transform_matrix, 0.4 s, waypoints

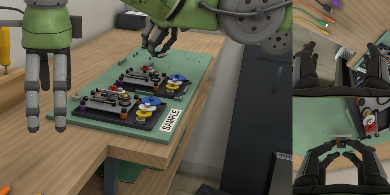R 474 -172 87, 31 -15 -94, 42 91 0, 22, tips 18 -19 146, 18 19 147, -18 12 145, -18 -12 145. L 434 403 143, 0 0 -100, 51 -86 0, 126, tips 18 74 147, 18 -74 147, -18 -74 147, -18 74 147. Base. Camera 120 814 374, 32 -86 -40, -92 -38 6
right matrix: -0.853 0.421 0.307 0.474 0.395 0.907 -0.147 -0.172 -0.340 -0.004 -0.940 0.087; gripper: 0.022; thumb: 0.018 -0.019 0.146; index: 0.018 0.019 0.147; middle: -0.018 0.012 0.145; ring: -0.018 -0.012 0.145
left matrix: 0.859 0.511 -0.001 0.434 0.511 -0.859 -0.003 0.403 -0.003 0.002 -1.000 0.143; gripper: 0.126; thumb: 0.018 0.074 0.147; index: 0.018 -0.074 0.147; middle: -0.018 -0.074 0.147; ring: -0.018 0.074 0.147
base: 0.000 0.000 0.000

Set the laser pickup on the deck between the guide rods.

right matrix: -0.932 0.131 0.339 0.485 0.123 0.991 -0.045 -0.149 -0.342 0.000 -0.940 0.090; gripper: 0.007; thumb: 0.018 -0.016 0.145; index: 0.018 0.014 0.145; middle: -0.018 0.011 0.145; ring: -0.018 -0.011 0.145
left matrix: 0.859 0.512 -0.002 0.434 0.511 -0.859 -0.003 0.404 -0.003 0.002 -1.000 0.143
